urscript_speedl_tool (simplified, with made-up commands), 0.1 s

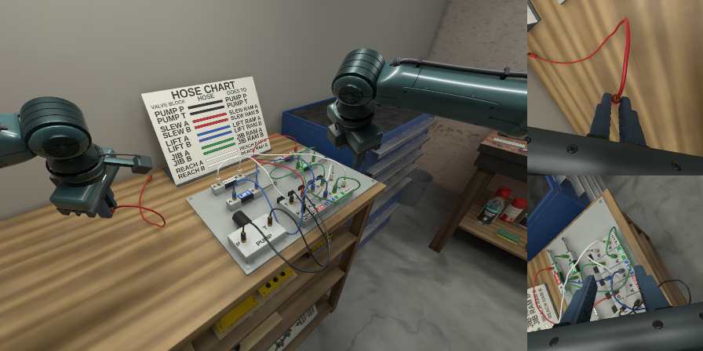R 193 248 450, 27 85 45, 36 35 -87, 50. L -308 307 335, -23 93 30, 0 31 -95, 11. Base. Head 0 34. Camera 1343, 0 56 83, 100 0 0

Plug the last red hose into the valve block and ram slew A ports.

right: speedl(in_tool([0.010, -0.023, 0.019, -0.02, 0.11, -0.21]), a=5)
right: rq_move(139)
left: speedl(in_tool([0.224, -0.022, -0.072, 0.17, 0.37, 0.03]), a=5)
left: rq_move(255)
set_base([0.000, 0.000, 0.00])
set_head([0.00, 0.00])
